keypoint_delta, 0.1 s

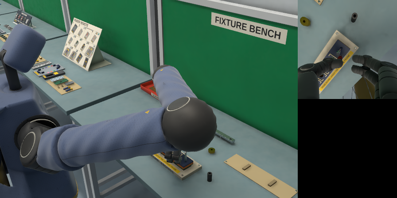R 64 845 1041, 0 100 0, -32 0 -95, 22, tips 0 -23 158, 15 21 160, -15 22 160. Base. Camera 927, -3 49 87, 100 5 0

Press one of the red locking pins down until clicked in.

R500505499501501505498501497t500499500i500501500m500501500 B500500500
